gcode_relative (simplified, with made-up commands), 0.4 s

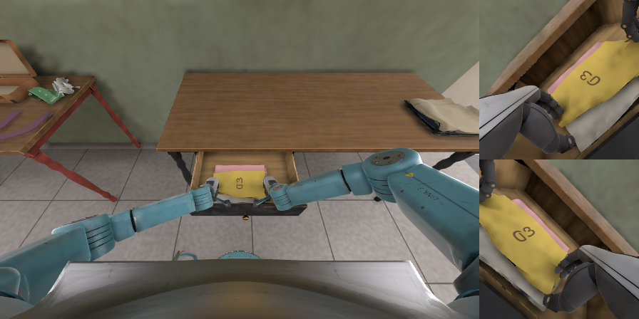R 427 -126 700, -2 -1 -100, 100 1 -2, 44, tips 15 17 124, 21 77 125, 4 76 126. L 424 112 700, -2 0 -100, -100 -1 2, 45, tips 15 -17 124, 21 -76 125, 4 -77 126. Base. Head 0 55. Camera 125 0 1399, 57 0 -82, 0 -100 0

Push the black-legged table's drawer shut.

T1 G91 G1 X8.9 Y0.4 Z53.2 A0.1 B-2.9 C0.0 S44.0
T2 G91 G1 X8.7 Y0.0 Z53.3 A0.0 B-2.9 C0.0 S45.2
